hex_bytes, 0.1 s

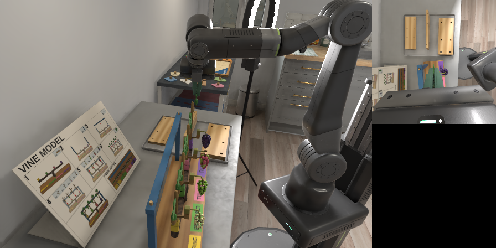R 53 342 806, 4 95 31, 99 0 -12, 2. Base. Camera 692, 2 51 86, 100 -4 0

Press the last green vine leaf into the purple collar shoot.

800800800800800800FFF800800800
